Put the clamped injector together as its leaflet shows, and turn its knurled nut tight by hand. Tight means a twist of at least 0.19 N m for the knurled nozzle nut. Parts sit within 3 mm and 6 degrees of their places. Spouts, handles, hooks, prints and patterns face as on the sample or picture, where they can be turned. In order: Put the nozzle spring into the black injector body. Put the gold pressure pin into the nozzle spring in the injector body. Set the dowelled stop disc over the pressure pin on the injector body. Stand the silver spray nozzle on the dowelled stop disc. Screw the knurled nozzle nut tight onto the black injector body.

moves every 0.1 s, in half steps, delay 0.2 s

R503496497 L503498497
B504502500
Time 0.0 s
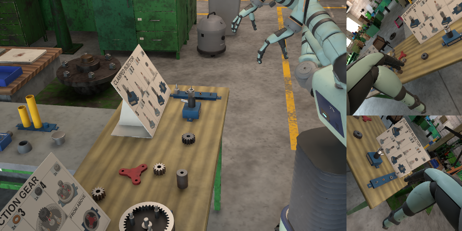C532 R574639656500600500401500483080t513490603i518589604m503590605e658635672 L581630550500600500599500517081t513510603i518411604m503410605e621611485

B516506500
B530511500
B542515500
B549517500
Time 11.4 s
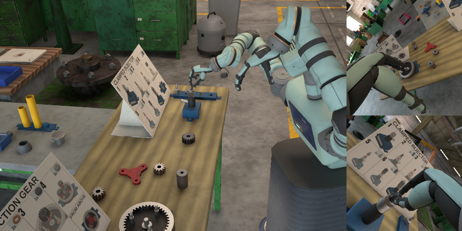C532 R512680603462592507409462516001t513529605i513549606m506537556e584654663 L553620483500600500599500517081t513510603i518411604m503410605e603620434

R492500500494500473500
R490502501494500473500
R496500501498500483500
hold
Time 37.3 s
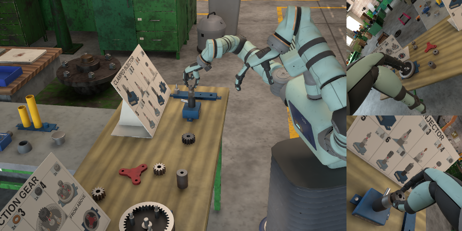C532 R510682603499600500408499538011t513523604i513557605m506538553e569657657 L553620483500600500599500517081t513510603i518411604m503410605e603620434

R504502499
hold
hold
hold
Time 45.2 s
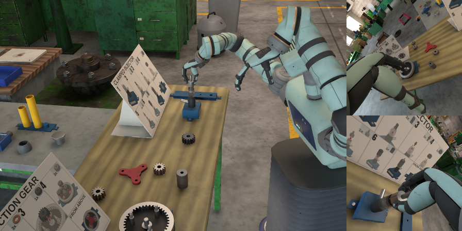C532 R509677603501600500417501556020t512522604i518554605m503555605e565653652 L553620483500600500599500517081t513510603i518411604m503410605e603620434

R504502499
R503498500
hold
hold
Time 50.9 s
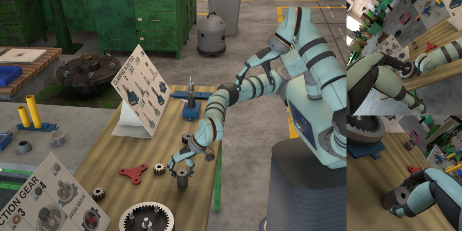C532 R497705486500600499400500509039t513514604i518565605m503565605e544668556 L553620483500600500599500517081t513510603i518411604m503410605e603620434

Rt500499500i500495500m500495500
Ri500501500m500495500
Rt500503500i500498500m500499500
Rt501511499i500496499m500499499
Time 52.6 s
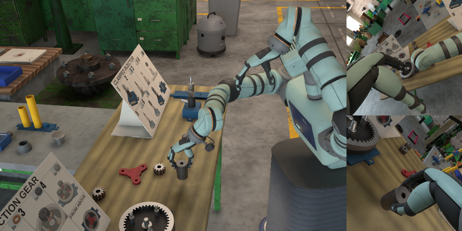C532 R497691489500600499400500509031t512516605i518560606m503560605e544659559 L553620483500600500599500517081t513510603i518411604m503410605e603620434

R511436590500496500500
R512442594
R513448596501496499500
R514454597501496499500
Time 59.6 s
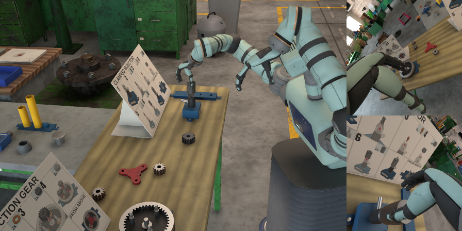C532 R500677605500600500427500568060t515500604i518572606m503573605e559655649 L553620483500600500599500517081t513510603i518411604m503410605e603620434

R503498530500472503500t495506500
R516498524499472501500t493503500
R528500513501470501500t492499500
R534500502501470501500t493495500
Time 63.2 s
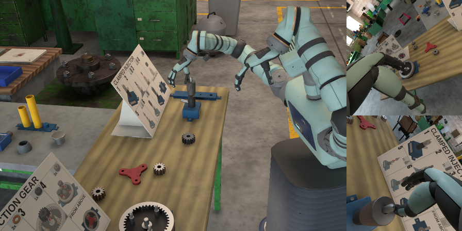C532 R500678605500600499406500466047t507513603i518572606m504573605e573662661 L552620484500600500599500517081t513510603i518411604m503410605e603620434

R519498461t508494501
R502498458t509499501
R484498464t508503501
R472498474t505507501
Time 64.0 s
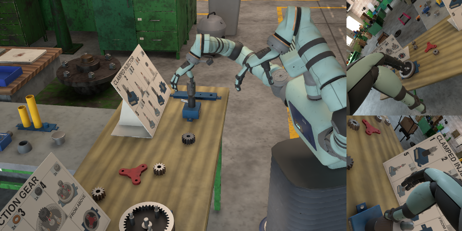C532 R499679595500600499406500466057t518503605i518572606m504573605e563666655 L552620483500600500599500517081t513510603i518411604m503410605e603620434

R511498554t495502500
R547500552t495502500i500499500m500497500
R571502517t498498500i500497500m500496500
R579500480t500499500i500501500m499500500
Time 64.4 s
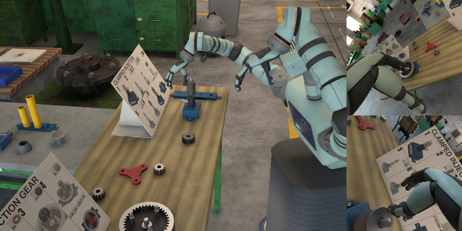C532 R497679604500600499406500467047t513513605i518572606m504573605e572663660 L552620483500600500599500517081t513510603i518411604m503410605e603620434

R552498475t503503500i500498500m500499500
Rt503499500i500498500m500499500
Rt501498500m500498500
hold
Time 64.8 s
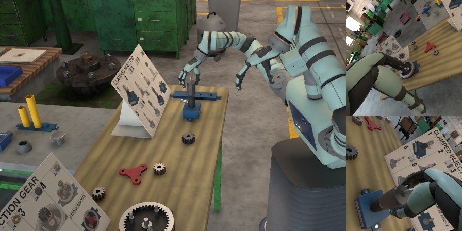C532 R510679603499600499406499466045t512513604i518571606m503571605e580658663 L553620483500600500599500517081t513510603i518411604m503410605e603620434

hold
hold
hold
R504496499
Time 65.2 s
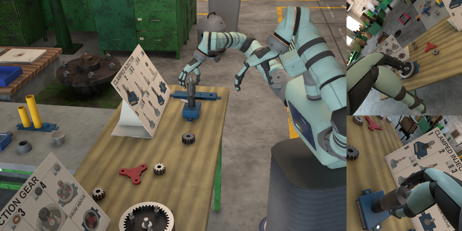C532 R509679603500600499406499466046t513510604i518569606m503569605e580658663 L553620483500600500599500517081t513510603i518411604m503410605e603620434

hold
R503496500
hold
hold
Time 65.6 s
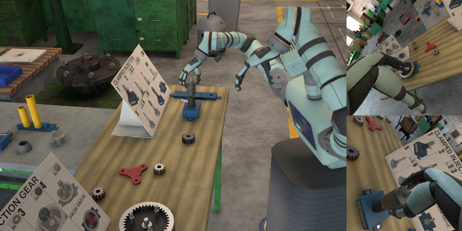C532 R510679603500600499406500466046t513510604i518569606m503569605e580658663 L553620483500600500599500517081t513510603i518411604m503410605e603620434

R503496500500502500500t500505500i500495500m500495500
R503496500500504500500
Ri500495500m500495500
Rt500504500i500494500m500495500
Rt500504500i500494500m500495500
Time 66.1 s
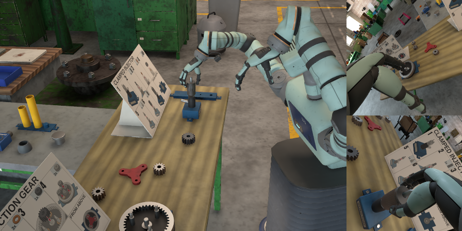C532 R510679603500600499405500468039t513514605i518565606m503565605e580658663 L553620483500600500599500517081t513510603i518411604m503410605e603620434

Rt500504500i500499500m500495500
Rt500499500i500497499m500499500
R504498499500502500500t500510498i500491498m500497499
R504498499500516500500t501520495i499484496m500494498
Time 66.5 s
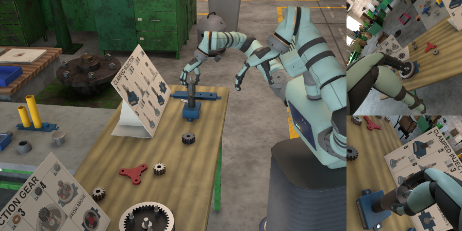C532 R510679603500600499405500468033t513516605i518563606m503562606e580658663 L552620483500600500599500517081t513510603i518411604m503410605e603620434

R503496500500530500500t502527492i499481495m501491497
R503496500501536501500t503527491i499480494m501490497
R503496500501538501500t503527491i499479494m501489497
R503496500500538500500
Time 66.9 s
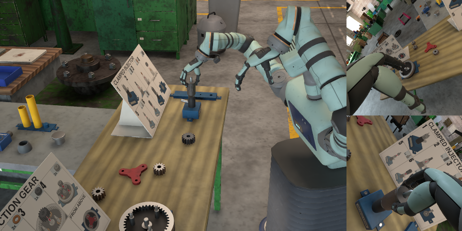C532 R510679603500600499401499487030t512518604i518561605m503561605e578659662 L553620483500600500599500517081t513510603i518411604m503410605e603620434

R503496500500536500500
R503496500500536500500
R503496500500536500500
R503496500500522500500
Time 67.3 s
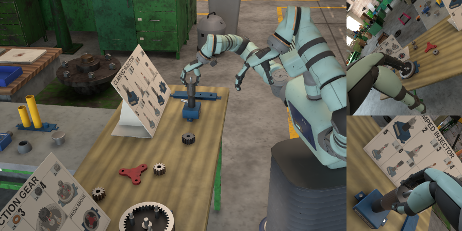C532 R510679603499600499401499515029t512518604i519560606m503561605e572660659 L553620483500600500599500517081t513510603i518411604m503410605e603620434

hold
hold
R504498502501516499500
R504498502501532499500t504527491
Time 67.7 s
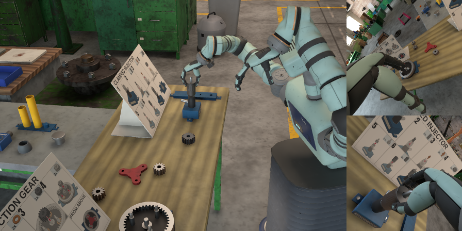C532 R509679603499600499403499525029t512518604i519560606m503561605e570660658 L553620483500600500599500517081t513510603i518411604m503410605e603620434

R503498500500536500500
R504496502500536500500
R504496502500536500500
R503496500500534500500
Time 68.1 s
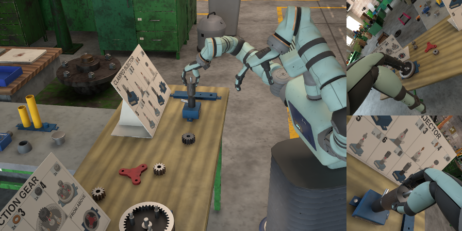C532 R510679603500600500413500549029t513518604i519560606m504561605e565657654 L552620483500600500599500517081t513510603i518411604m503410605e603620434

R504496502500522500500
hold
hold
R504498502500516500500
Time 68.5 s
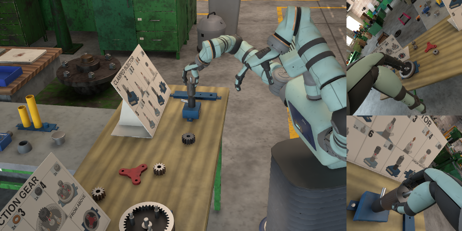C532 R509679603499600500422500562029t512518604i519560606m504561605e563655652 L552620483500600500599500517081t513510603i518411604m503410605e603620434

R504498502500530500500e490472480
R504496502500536500500
R504496502500536500500e493464477
R504496502500522500500t506528490
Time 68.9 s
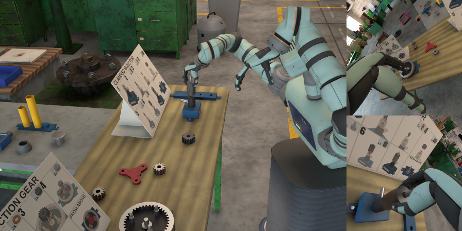C532 R509679603499600500434499575029t512518604i519560606m504561605e562650649 L553620483500600500599500517081t513510603i518411604m503410605e603620434

hold
hold
R507498502499512499500
R507498502499522499500t509528490
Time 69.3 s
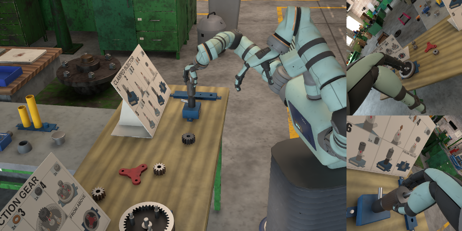C532 R509679603499600500441499581029t510518604i520560606m504561605e562647647 L552620483500600500599500517081t513510603i518411604m503410605e603620434

R505496503500518500500
hold
Rt511528490
hold
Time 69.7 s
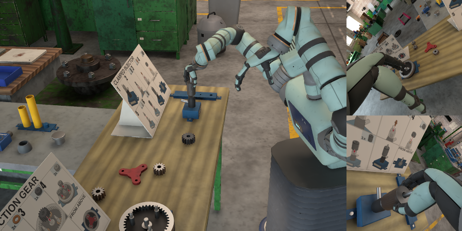C532 R509679603499600501450499587029t509518604i520560606m504561605e563640645 L553620483500600500599500517081t513510603i518411604m503410605e603620434

R504496502500500500500
Rt513528490i497480493
hold
hold
R504496502499504499500t511525493i497483495m499492497
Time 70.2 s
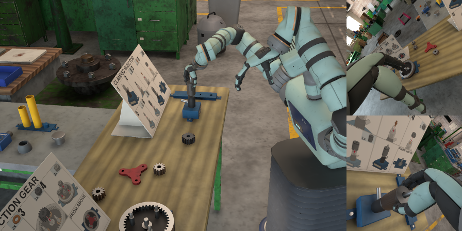C532 R509679603499600501449499586029t510518604i519560606m504560605e563641645 L552620483500600500599500517081t513510603i518411604m503410605e603620434

R506496500499508499500t505511498i499493498m500496499
Rt500499500i500501500m500501500
Ri500501500
Rt501498500i500502500m500502500
R503498500t501498500i500502500m500502500
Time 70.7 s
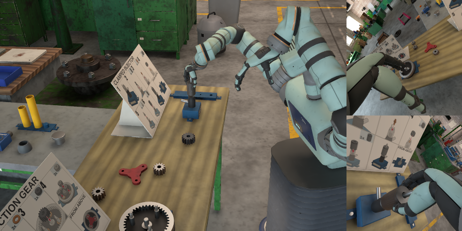C532 R510679603500600500451499587032t509516604i520561606m504561606e564639644 L553620483500600500599500517081t513510603i518411604m503410605e603620434

Rt501495500i500504500m500504500
R503494500499500501500t501492500i499508500m500509500e501496499
R503476500499492501500t502491500i499509500m500509500e507490499
R503456500500482500500t502499500i498501500m499501500e515484502
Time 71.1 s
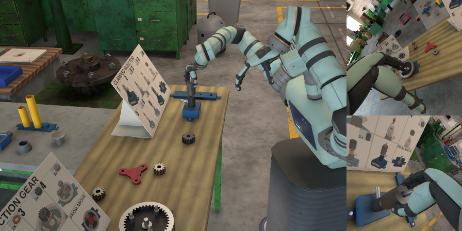C532 R510679603500600500452500588039t510513604i520565606m504564606e564639644 L553620483500600500599500517081t513510603i518411604m503410605e603620434

R506434497500472500500t502497500i499503499m499503499e520480501
R510416496500468500500t501493500i499508499m500508499
R528418489500466500500t501486500i500514500m500514500
R543432483500466500500t500483499i500516499m500517500
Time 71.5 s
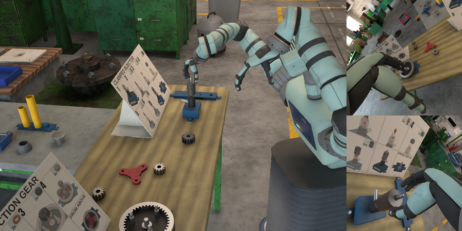C532 R510668603499600499438500579050t512508604i518570605m503570605e569635645 L553620483500600500599500517081t513510603i518411604m503410605e603620434

R542450484501470501500m500513500
R532466488500478500500i500506499
R519484494500488500500
R506494497
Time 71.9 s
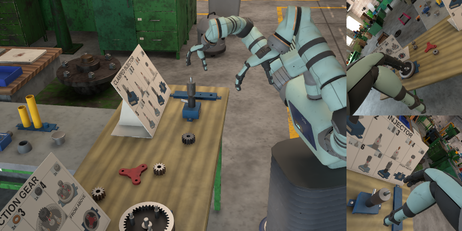C532 R518655600499600500421499562080t512491604i518587605m503588605e573633647 L553620483500600500599500517081t513510603i518411604m503410605e603620434

hold
hold
hold
hold
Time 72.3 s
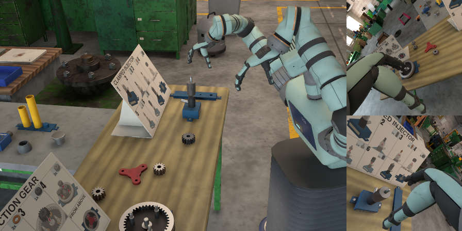C532 R519654599499600500419499559080t512490603i518589604m504590605e574633648 L552620483500600500599500517081t513510603i518411604m503410605e603620434

hold
hold
hold
hold
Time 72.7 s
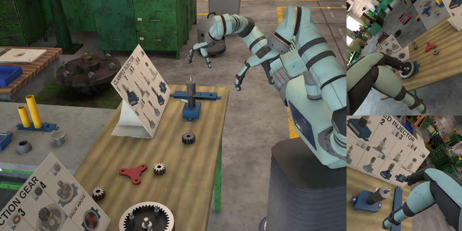C532 R519654599499600499420499559080t512490603i518589604m504590605e574633648 L553620483500600500599500517081t513510603i518411604m503410605e603620434

R503498500
hold
hold
hold
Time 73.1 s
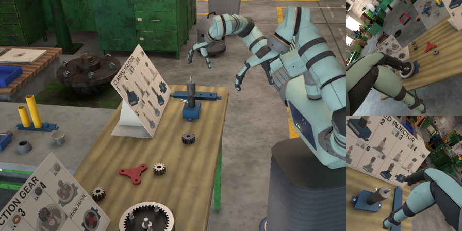C532 R519654599499600500420499559080t512490603i518589604m504590605e574634648 L553620483500600500599500517081t513510603i518411604m503410605e603620434

done
